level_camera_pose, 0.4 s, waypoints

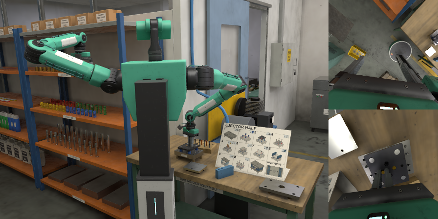R 160 668 1857, -1 100 1, -67 -1 75, 10. L -525 131 1786, 0 100 0, 100 0 -10, 110. Base. Camera 773, -1 22 98, 100 4 0
R540667714499600501433499575010 L369533697500600500600500490110 B500500500

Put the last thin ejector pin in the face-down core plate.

R540667714499600501433499575025
